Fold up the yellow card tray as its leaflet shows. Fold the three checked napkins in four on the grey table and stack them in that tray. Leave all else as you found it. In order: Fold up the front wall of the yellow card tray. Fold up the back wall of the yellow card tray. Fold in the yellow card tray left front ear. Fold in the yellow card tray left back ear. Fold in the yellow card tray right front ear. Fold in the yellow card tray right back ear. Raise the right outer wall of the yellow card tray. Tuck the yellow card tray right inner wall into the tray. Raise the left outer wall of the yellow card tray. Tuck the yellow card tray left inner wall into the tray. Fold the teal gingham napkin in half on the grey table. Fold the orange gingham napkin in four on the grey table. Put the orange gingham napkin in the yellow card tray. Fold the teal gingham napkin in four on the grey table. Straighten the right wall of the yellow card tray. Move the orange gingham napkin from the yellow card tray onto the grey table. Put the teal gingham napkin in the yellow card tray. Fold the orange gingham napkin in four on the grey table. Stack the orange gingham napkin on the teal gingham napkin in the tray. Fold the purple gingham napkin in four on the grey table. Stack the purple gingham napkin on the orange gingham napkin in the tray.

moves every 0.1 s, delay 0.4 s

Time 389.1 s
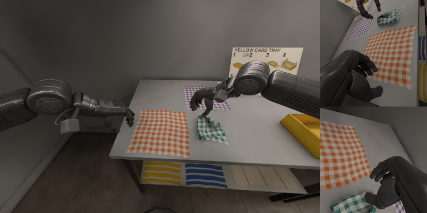C541 R536582332500600500441500581034t515522624i521571625m504571625r487572622l473574609e614543266 L458582312507600505417508445034t515478624i521429625m504429625r487428622l472426609e365548262 E503532

R484511492500510500500 L509509515499483502500
R484512492500510500500 L509509515499483501500
R484511492500510500500 L508509515499483501500
R485513492500509500500 L508510515499483502500
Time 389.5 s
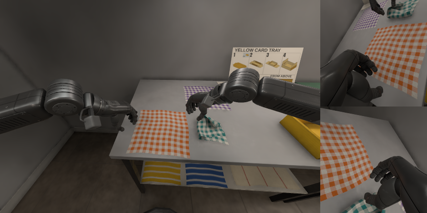C541 R531586330500600500449500586035t515522624i521572625m504571625r487572622l473575609e612543269 L461585317504600503429505430035t515479624i521428625m504428625r487427622l472426609e369547267 E503532

R487515494500507500500 L508510514499483502500e520496521
R490517495500504500500 L508512514499484501500
R494517496 L508517511499489501500
R496517497e496506504 L507523507499494501500
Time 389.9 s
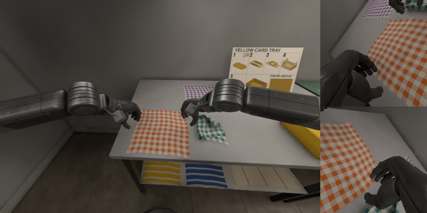C541 R524591327500600500462500592035t515522624i521572625m504571625r487572622l473575609e608544273 L464589324502600502447503415035t515479624i521428625m504428625r487427622l472426609e374546275 E503532

R498514497 L505522504
R499510498 L502517502
R499505498 L501509500
hold
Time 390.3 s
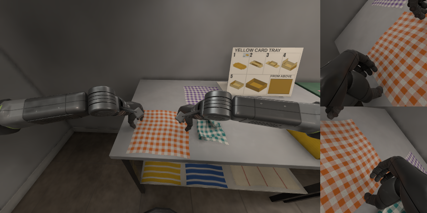C541 R521598326500600500467500594035t515522624i521572625m504571625r487572622l473575609e604546277 L467596329500600500464500407035t515479624i521428625m504428625r487427622l472426609e381546282 E503532

hold
hold
R501500499 L500500500
R501501499 L500501500
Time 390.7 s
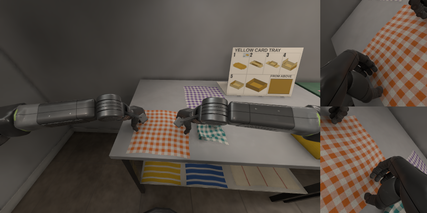C541 R520602325500600500467500594035t515522624i521572625m504571625r487572622l473575609e604548277 L468602330500600500465500406035t515479624i521428625m504428625r487427622l472426609e383550284 E503532

R500502499 L500502499
R500503499 L500502499
R500503499 L500503499
R500503499 L500503499
R500502499 L500503499
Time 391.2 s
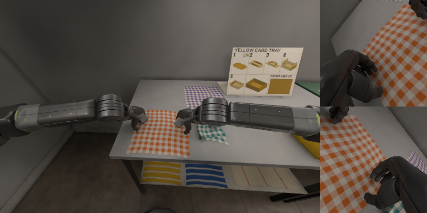C541 R520603325500600500467500594035t515522624i521572625m504571625r487572622l473575609e604548277 L468602330500600500465500407035t515479624i521428625m504428625r487427622l472426609e383550284 E503532

R500502499m500501500 L500502499
R500503499 L500503499m500499500
hold
Li500499500
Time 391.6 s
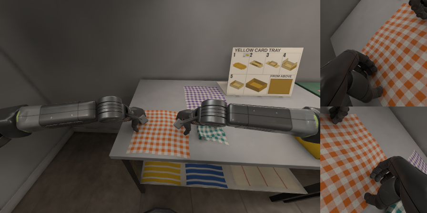C541 R520604325500600500467500594035t515522624i521572625m504571625r487572622l473575609e604549278 L468604330500600500465500407035t515479624i521428625m504428625r487427622l472426609e383551284 E503532

hold
Lt501499500
Rt501502500i500498500m500498500r500497500l500498500 Lt501497500i500502500m500502500r500503500l500503500
Rt501504500i500496500m500496500r500494500l500496500 Lt500495500i500504500m500504500r500505500l500505500
R500502499m500496500l500496500 Lr500505500l500505500
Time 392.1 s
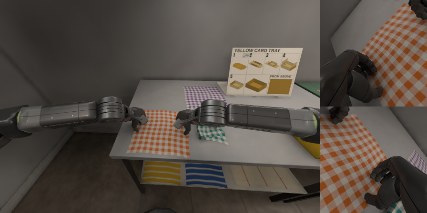C541 R520604326500600500467500594035t514521624i521572625m504572625r487572622l473575609e604550278 L468604331500600500465500407036t515479624i521428625m504428625r487427622l472426609e383551285 E503532

Rt500504500i500496500m500496500r500494500l500495500 L500502499t500496500i500504500m500504500r500505500l501505500
Rt500504500i500496500m500496500r500494500l500495500 Lt501496500i500504500m500504500r500505500l501505500
Ri500496500m500496500r500494500l500495500 Lt501496500i500504500m500504500r500505500l500505500
R501502499t500504500i500495500m500496500r500494500l500495500 Lt501495500i500504500m500504500r500506500l500505500
R501502499500501500500t500504500i500495500m500496500r500494500l500495500 Lt500495500i500504500m500504500r500506500l500505500
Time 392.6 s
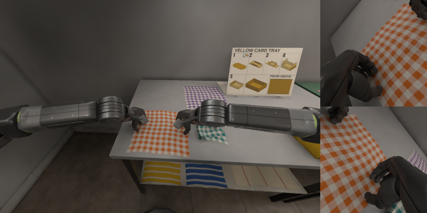C541 R520604326500600500467500594030t515524624i521569625m504568625r487567622l473571609e604550278 L468604331500600500464500407030t514476624i521431625m504432625r487432622l472431609e383551285 E503532

Rt500504500i500495500m500496500r500494500l500495500 Lt500495500i500505500m500504500r500506500l500505500
Rt500504500i500494500m500495500r500494500l500495500 Lt500495500i500505500m500504500r500506500l500505500
Rt500505500i500494499m500495500r500494500l500495500 Lt500494500i500505500m500504500r500506500l500505500
Rt500505500i500493499m500495500r500494500l500494500 Lt500494500i500506500m500505500r500506500l500505500
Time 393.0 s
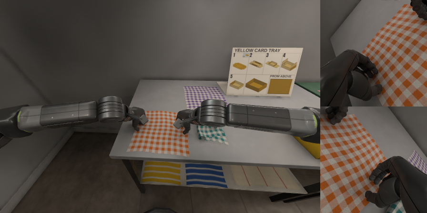C541 R520604326500600500467500594023t515527624i521565626m504563625r487559622l473564609e604550278 L468604331500600500464500407022t515473624i521435625m504437625r487439622l472437609e383551285 E503532

Rt500505500i499493499m500495500r500494499l500494500 Lt500494499i500507499m500505500r501506500l500505500
Rt500505500m500495500l500494500 Lt500493499i500507499m500505500r501506500l500505500
Rt500505500i500496500m500495500l500494500 Lt500494500i500506500m500505500l500505500
Rt500505500i500496500m500495500 Li500505500m500505500
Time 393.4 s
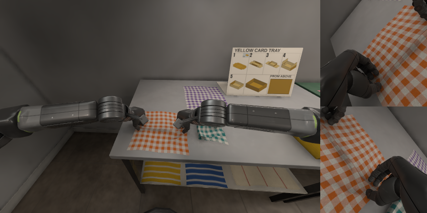C541 R520604326500600501467499594014t515531624i522562626m504558625r487553622l473559609e604550278 L468604331500600500464500407014t515469625i521438626m504441625r487445622l472443609e383551285 E503532

Rt500506500i500495500m500495500 Lt500495500i500505500m500505500
Rt500507500i500495500m500495500 Lt500493499i500506498m500505500
Rt500503499i500494499 Lt500492499
Rt501510497m500497498 Lt501490497i499506498m501503499
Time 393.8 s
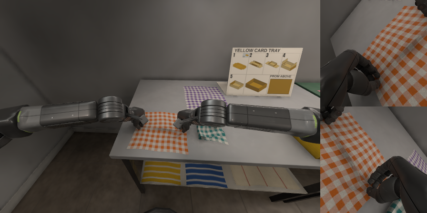C541 R520604326500600500467500594003t515535625i521555625m504552625r487547621l472551610e604550278 L468604331500600500464500407000t515462625i521446626m504448625r488453622l472450609e383551285 E503532

Rt503524490i499488495m500494496 Lt503476490i498511496m501506496
Rt505536482i498482491m501491494 Lt505464481i497518492m501510494
Rt505536480i497480490m501490495 Lt505462478i497520490m501511493
hold
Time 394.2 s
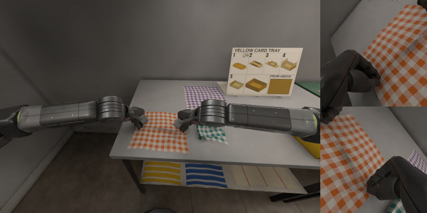C541 R520604326500600500467500594000t514538625i521551626m504548626r487547621l472549610e604550278 L468604331500600500464500407000t515461626i522451625m504451626r488453622l472451609e383551285 E503532

Rt506530482 Lt507467481i497521489m502509495
R501502499t506530482m501490494
hold
hold
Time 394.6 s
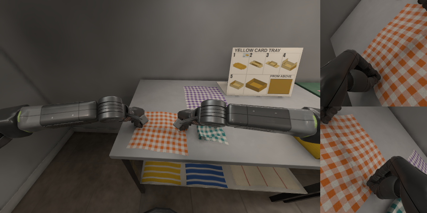C541 R520604326500600500467500594000t513548622i521549625m503546624r487547621l472549610e604550278 L468604331500600500464500407000t513453623i522451625m503454624r488453622l472451609e383551285 E503532

R501503499
Rt506530482
hold
hold
L500503499
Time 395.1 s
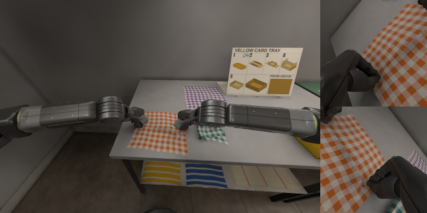C541 R520604326500600501467499594000t514548622i522549625m504546625r487547621l472549610e604550278 L468604331500600500464500407000t514453623i522450625m506453625r488453622l472451609e383551285 E503532

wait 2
Rt505525486i498485493m501494496r500503501l499502500 Lt505472485i497517492m499507496r499497500l500498500
Rt503503497i499501499m500507500r499515502l497511502 Lt502495496i499498500m498493500r498486502l497488502
Rt502477502i501521501m499527502r498524502l498524501 Lt501522502i500478502m499477502r499475502l498477501
Rt502470503i502524500m500527501r500530501l501527500 Lt501528502i500475500m499472501r499469501l501472499
Rt502470504i500524500m499524501r501519499l502520498 Lt501528503i499472499m500479501r501481498
Rt500482501i500524499m501516500r502509498 Lt500518500i499475498m500485499l502490499
R500503499t500485500i500517498m502512500l501504499 L499503499t500512500i498481498m500489500r501498498l501496500
Rt500485500i500509499m502509500 L499502498t500510500i499496500m500490500
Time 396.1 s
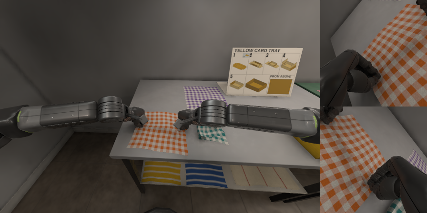C541 R520604326500600501467499594000t514546621i521554625m503553625r486560623l470560611e604550278 L468604331500600501464501407000t514455622i522447626m504446625r486440624l470439611e383551285 E503532

Rt500487500i500497501m501506500 Lt500509500i500504501
Rt501489500i500493501 L499501498i501507501
Rt501497500i500498501r500499500l500499500 Lt500506500i501505501
R501502498t501510499i500498500m499499500 Lt500496500i500501501m500499501r500503500l500503500
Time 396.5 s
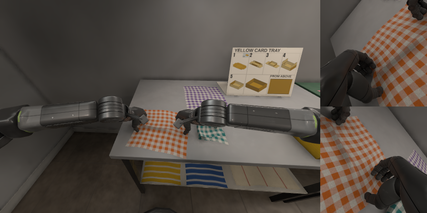C541 R520604326500600500467500595045t515521624i521584625m504579625r488579622l472580609e604550278 L468604331500600500464500407047t515481624i521416624m504422625r487421622l472419609e383551285 E503532

R501501498t501522498i500494500m499495500 Lt501487499i500504500m500502500
Rt502530494i500488499m500492499 Lt501478497i500508499m500505500
R500501499i500488499m500492499r500498500l500498500 Lt501479496i500510499m500507499l500501500
Rt499484503i500501501m500500501r500501500l500501500 Lt500490498i500507499m500506500r500503500l500504500
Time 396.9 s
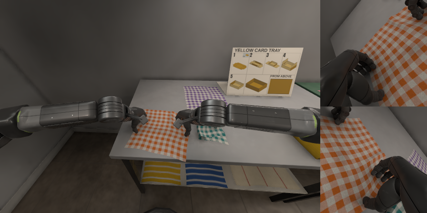C541 R520604326500600500467500595055t515512624i521581625m505583625r488579622l473581609e604550278 L468604331500600500464500407053t515486624i521420625m504418625r487420621l472418610e383551284 E503532

Rt498475505i500507501 Lt499518503i500494501m500499501r500498500l500498500
Ri500510501 Li500491501r500497500
Rt500490500i500508500m500502500 L500501499i500490501m500496501
Rt500494500i500505500 Lt500509500i500494500m500497501
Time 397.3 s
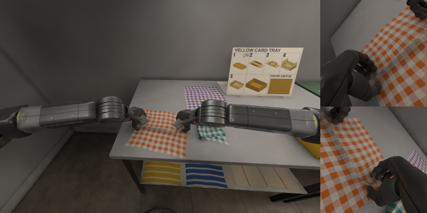C541 R520604326500600500467500595024t516537621i521574625m504577624r488578622l473580609e604550278 L468604331500600501464500407033t516471623i521425625m504421625r487423621l472421610e383551284 E503532

Rt500495500m500502500 L500502499t500506500i500499500
Rt499495500i500502500 Lt500506500i500501500m499497501
Rt499496501i500501500 Li500502500
Li500502500
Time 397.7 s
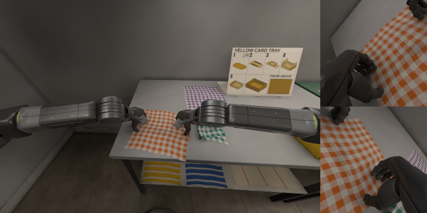C541 R520604326500600500467500595046t515518624i521580625m504578625r488579622l473581609e604550278 L468604331500600500464500407045t515481625i521420625m504422625r487421621l472420610e383551285 E503532

Ri501500500 Li500502500
Ri501499500
Rm500499500 Lt500501500i500502500
R501500499i500498500 L499500499m500497501
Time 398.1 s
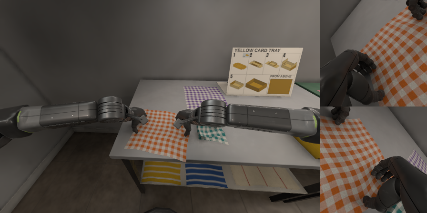C541 R520604326500600500467500595051t515514624i521581625m504579625r488579622l473581609e604550278 L468604331500600501464500407051t515487624i521419625m504422625r487421621l472419610e383551285 E503532

R501497499 L499498499t500500499
R501493499 L500493499t500499500m500497501
R500488499t500500499 L500488499t500498500
R499486497500501500500t500502499 L501486499500502500500i500499500m500500499
R499488495500505500500 L502488501500505500500m500502499
R499492492500509500500t500502500 L505492503500509500500
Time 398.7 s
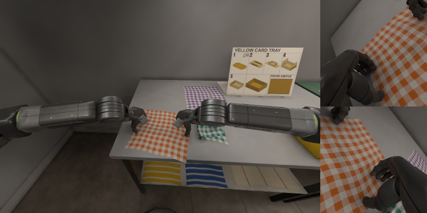C541 R520604326500600500467500595052t515512625i522579625m504579625r488579622l473581609e604549278 L468604330500600500464500407051t515487624i521422625m504420626r487421621l472419610e383551284 E503532

R498496490500513500500 L507496505500513499500
R498501490500513500500 L506502504500514499500
R498506492500510500500 L504506503500510500500
R499509495500506500500 L502508501500506500500
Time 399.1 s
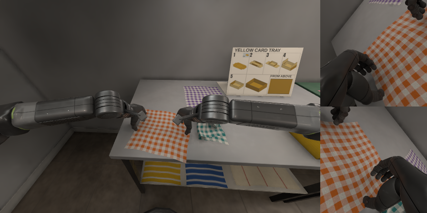C541 R520599325500600500471500596050t515514624i522579625m504579625r488579622l473581609e604547278 L468599331500600500460500408050t515485624i521421625m504420625r487421621l472419610e383549284 E503532

R499508497500503500500 L502508500
R500505498 L501506499
L500502499500500500500
hold
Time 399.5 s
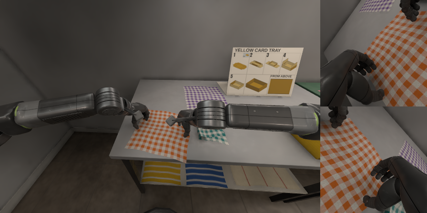C541 R519600322500600500486500599049t515515624i522579625m504579625r488579622l473581609e601547280 L471600332500600500447500415050t515485624i521421625m504421625r487421621l472419610e383550284 E503532

L500499499
hold
R500500500
R500501500 L501500499
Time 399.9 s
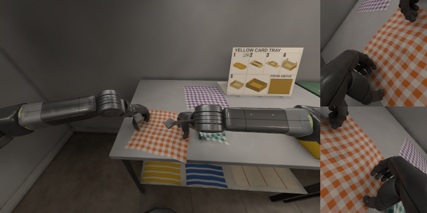C541 R519602321500600500488500599049t515515624i522579625m504579625r488579622l473581609e600548281 L471603332500600500445500416050t515485624i521421625m504421625r487421621l472419610e383552284 E503532

R500502500500500499500 L501501499
R500503499 L501502499
R500503499 L500502499
R500502499 L500502499
R501501499 L500502499
R501502499 L500502499
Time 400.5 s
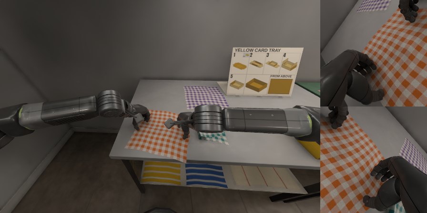C541 R519603321500600500488500599049t515515624i522579625m504579625r488579622l473581609e600549281 L471603332500600500445500416050t515485624i521421625m504421625r487421621l472419610e383552284 E503532

R501503499 L500503499
Ri499500500
Lm501500500
hold
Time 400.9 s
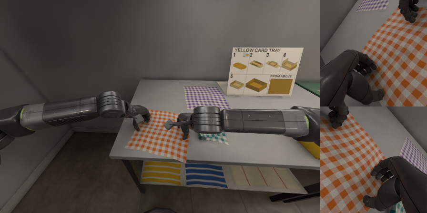C541 R519604321501600500488500599049t515515624i522579625m504579625r488579622l473581609e600549281 L471604333500600500445500416050t515485624i521421625m504421625r487421621l472419610e383552284 E503532

Ri500499500
hold
Rm500501501
Rt500505500i500495500m500496500r500495500l500495500 Lt500495500i500505500m500505500r500505500l500504500
R500502499
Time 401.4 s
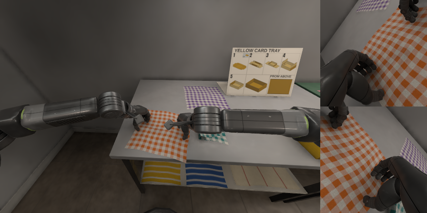C541 R519604322500600500488500599049t515515624i521579625m504578625r488579622l473581609e600550282 L471604333501600500445500416049t515485624i521421625m504421625r487421621l472419610e383553285 E503532

Ri500495500m500495500r500495500 L500502499r500505500
Rt500504500i500495500m500496500r500495500l500495500 Lt500496500i500505500m500504500r500505500l500504500
Rt500504500i500495500m500496500r500495500 Lt500496500i500505500m500504500r500505500l500504500
R501501498t500504500i500495500m500496500r500495500l500495500 Lt500496500i500505500m500504500r500505500l500504500
Rt500504500i500495500m500496500r500495500l500495500 L499502498500500501500t500496500i500505500m499504500r500505500l500504500
R501502498t500504500i500495500m500496500r500495500l500495500 Lt500496500i500505500m499504500r500505500l500505500
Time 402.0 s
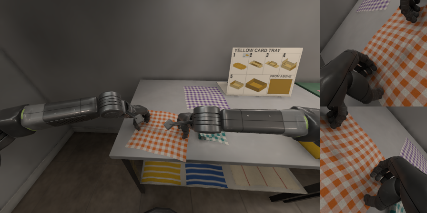C541 R519604322500600500488500599041t515518624i521575625m504574625r488574622l473576609e600550282 L471604333501600500445500416042t515482624i521425625m504426625r487426621l472423610e383553285 E503532

Rt500504500i500494500m500496500r500495500l500495500 Lt500496500i500506500m500504500r500505500l500505500
Rt500504500i500494500m500496500r500495500l500495500 Lt500496500i500506500m500504500r500505500l501506500
Rt500505500i500493499m500496500r500495500l500495500 L499502499t500495500i500506499m500504500r500505500l501506500
Rt500505500i499493499m500496500r500495500l500495500 Lt500495500i500507499m500504500r500505500l500506500
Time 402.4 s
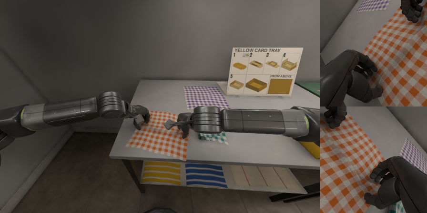C541 R519604322500600500488500599033t515522624i521571626m504569625r488567622l473570609e600550281 L471604333500600500445501417033t515478624i521429626m504431625r487433621l472429610e383553285 E503532

Rt500505500i499493499m500496500r500495500l500495500 Lt500495500i499507499m500504500r500505500l500506500
R501502499t500505500i500495500m500496500r500495500l500495500 Lt500495500m500504500r500505500l500506500
Rt500505500i500496500m500496500r500495500l500495500 Lt500495500i500504500m500504500r500505500l500506500
Rt500505500i500496500m500496500r500495500l500495500 Lt500495500i500503500m500505500r500505500l500506500
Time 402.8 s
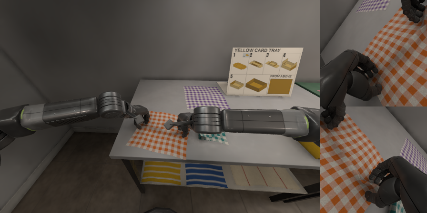C541 R519604322500600500488500599024t515526624i522566626m504564625r488561622l473563609e600550281 L471604333500600500445501417023t515473624i522434626m504436625r487439621l473436610e383553285 E503532

Rt500505500i500495500m500495500r500495500l500495500 Lt500494500i500503500m500505500r500505500l500506500
Rt500506500i500495500m500495500r500495500l500494500 Lt500494500i500504500m500505500r500505500l500506500
Rt500506500i500495500m500495500r500495500l500494500 Lt500494499m500505500r500505500l500505499
Rt500506500i500495500m500495500r500496500 Lt500493499i500504500m500505500r500504500
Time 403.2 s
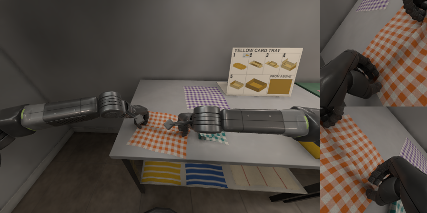C541 R519604322500600500488500599013t515531624i521559625m504559625r488555622l472557609e600550282 L471604333500600500445500416013t515469625i521440625m504441625r487445622l472443610e384552285 E503532

Rt501506500i500495500m500495500 Lt500494500i500504500m500505500
R501501499t501507500i500494499m500495500 L500502499t500495500i500504500m500505500
Rt501509497m500497498 Lt500494500i500505500m500505500
Rt503525490i498487495m501493496 Lt500498499i500506499m500502499
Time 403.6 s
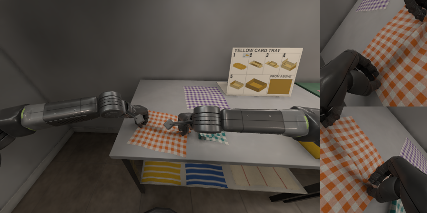C541 R519604322500600500488500599002t514537625i521553626m504553625r488549622l472550610e600550282 L471604333500600500445500416003t515463625i521444625m504447625r487451622l472451609e384552285 E503532

Rt504537481i497480491m501489494 Li500507498
R500502499t505541478i497477489m501488494 Lt501481493i499510496m501506497
Lt503467486i498516493m501510495
Lt505457477i497521489m502513493
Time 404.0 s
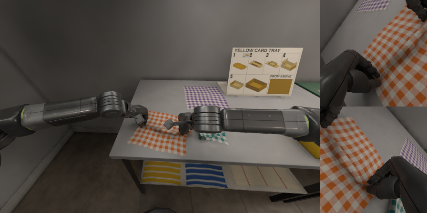C541 R519604322500600500488500599000t515538626i522551626m504551626r488547622l472549609e600550281 L471604333500600500445500417000t515462626i521447626m503450626r487453622l472451609e384552285 E503532

L499502499
R501502499 Lt505460478m503510495
hold
hold
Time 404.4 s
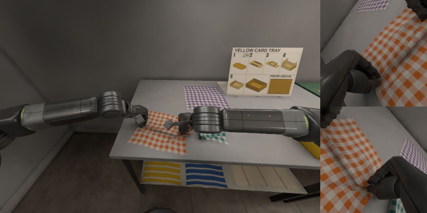C541 R519604322500600500488500599000t515541625i522551626m503548625r488547622l472549609e600550282 L471604333500600500445500417000t515461625i522448626m503451626r487453622l472451609e384552285 E503532

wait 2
L500503499
hold
L500502499
hold
R501503499
hold
R501502499
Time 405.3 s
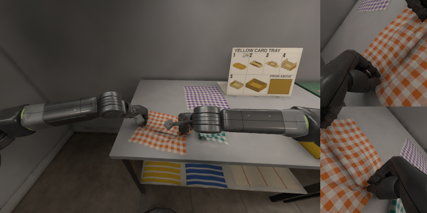C541 R519604322500600500488500599000t515541625i522551626m503548625r488547622l472549609e600550282 L471604333500600500445500416000t516459625i522446626m503455624r487453622l472451609e384552285 E503532

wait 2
R501499499 L499499499
R501495499 L500496499
R500489499 L500490499
R500484498 L500483499
R500481498 L500480499
R500481498 L500481499
R500481499 L500482499
R500483500 L500482499
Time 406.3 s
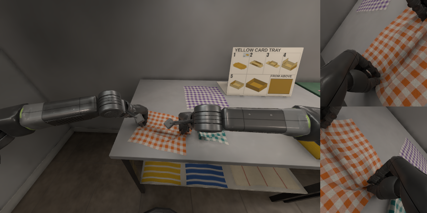C541 R519602321501600500488501599000t515541625i522551626m503548625r488547622l472549609e600549281 L471602332500600500445500416000t516458625i522446626m503455624r487453622l472451609e383552284 E503532

R500486500 L501485499
R500489499 L501490499
L500494500
R501498499
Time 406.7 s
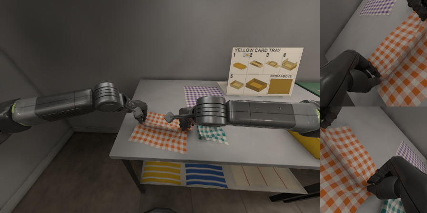C541 R519596321501600500488500599000t515541625i522551626m503548625r488547622l472549609e600545281 L471596332500600500445500416000t516458625i522446627m503455624r487453622l472451609e383549284 E503532

hold
hold
hold
hold
